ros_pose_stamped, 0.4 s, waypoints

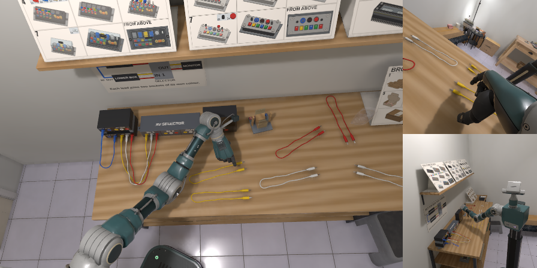R -143 -706 75, -19 -13 -97, -64 77 2, 54, tips 15 0 124, 15 95 125, 6 43 74, -10 40 66, -22 39 60. Base. Camera -307 -300 1276, 25 -34 -91, -90 -42 -10
pose: {position: {x: -0.1431, y: -0.7057, z: 0.0749}, orientation: {x: 0.337, y: -0.934, z: 0.032, w: 0.112}}
gripper: {position: 0.0542}
thumb: {thumb_x: 0.0151, thumb_y: -0.0003, thumb_z: 0.1245}
index: {index_x: 0.0154, index_y: 0.0945, index_z: 0.1254}
middle: {middle_x: 0.0061, middle_y: 0.0434, middle_z: 0.0741}
ring: {ring_x: -0.0097, ring_y: 0.0405, ring_z: 0.0660}
little: {little_x: -0.0217, little_y: 0.0394, little_z: 0.0596}
base: {forward: 0.0000, left: 0.0000, turn_left: 0.000}

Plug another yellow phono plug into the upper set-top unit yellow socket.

pose: {position: {x: -0.1428, y: -0.7053, z: 0.0608}, orientation: {x: 0.337, y: -0.934, z: 0.032, w: 0.112}}
gripper: {position: 0.0544}
thumb: {thumb_x: 0.0151, thumb_y: -0.0005, thumb_z: 0.1245}
index: {index_x: 0.0154, index_y: 0.0947, index_z: 0.1253}
middle: {middle_x: 0.0061, middle_y: 0.0431, middle_z: 0.0736}
ring: {ring_x: -0.0097, ring_y: 0.0407, ring_z: 0.0659}
little: {little_x: -0.0216, little_y: 0.0394, little_z: 0.0597}
base: {forward: 0.0001, left: 0.0000, turn_left: 0.000}
